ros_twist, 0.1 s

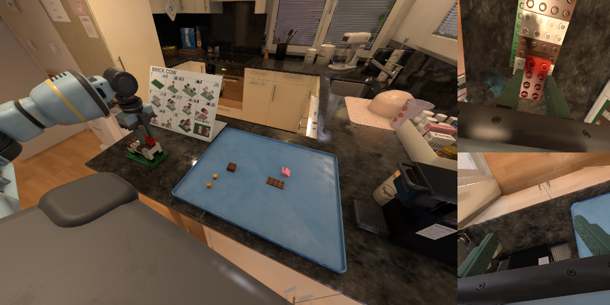R 289 -286 1168, 0 0 -100, 0 100 0, 110. L 402 552 1022, 0 1 -100, 100 8 0, 31. Base. Head 30 43. Camera 150 41 1386, 64 36 -68, 49 -87 0

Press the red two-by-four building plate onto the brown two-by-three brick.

right_twist: {linear: {x: 0.000, y: 0.000, z: 0.000}, angular: {x: 0.00, y: 0.00, z: 0.00}}
right_gripper: {position: 0.110}
left_twist: {linear: {x: 0.001, y: -0.003, z: -0.026}, angular: {x: 0.00, y: 0.00, z: 0.00}}
left_gripper: {position: 0.020}
cmd_vel: {linear: {x: 0.000, y: 0.000}, angular: {z: 0.00}}
head: {pan: 0.00, tilt: 0.00}
